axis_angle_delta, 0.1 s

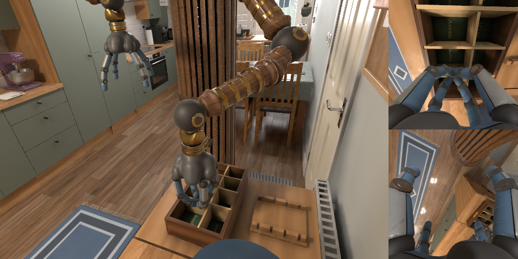R 405 44 350, 0 0 -100, 0 100 0, 195, tips 0 -110 179, 109 0 179, 0 109 179, -109 0 179. L 527 498 68, 2 3 -100, -89 45 -1, 4, tips 0 12 176, 10 2 177, -1 -12 177, -12 -1 177. Base. Camera 865 843 580, -62 -62 -48, -67 74 -8

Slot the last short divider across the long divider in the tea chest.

right position: 0.0 0.0 0.0; rotation: 0.73 -0.68 0.09 0.1
left position: 0.0 0.0 -0.1; rotation: -0.13 0.77 0.63 0.1; gripper: 0.4; thumb: 0.0 0.1 0.0; index: 0.1 0.0 0.0; middle: 0.0 -0.1 0.0; ring: -0.1 0.0 0.0
base: 0.0 0.0 0.0
